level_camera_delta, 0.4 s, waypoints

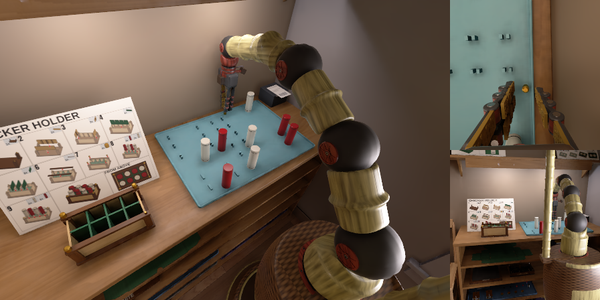R 43 597 886, 0 100 0, -55 0 83, 34. Base. Camera 1458, 5 72 69, 100 -7 0

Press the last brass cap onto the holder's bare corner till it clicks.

R501503503501500500500 B500500500
